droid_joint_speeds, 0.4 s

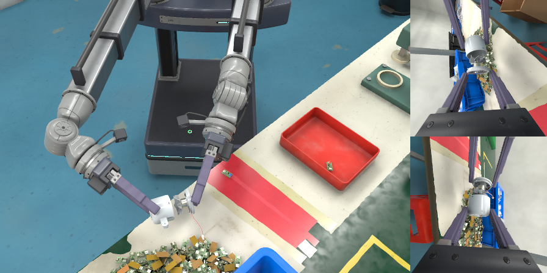R joints 7 162 171 67 -69 22, 888 -61 90, 46 81 -37, 37 20 91, 51. L joints -8 90 112 22 -24 79, 859 26 89, 89 -27 -37, -41 -10 -91, 52. Torso joints 439. Camera 1265 63 803, -63 -3 -78, -5 100 0

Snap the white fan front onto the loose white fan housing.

[-0.01, -0.003, -0.003, 0.00, 0.02, 0.09, 0.49, 0.00, 0.001, 0.001, 0.02, 0.00, 0.06, 0.42, 0.000]
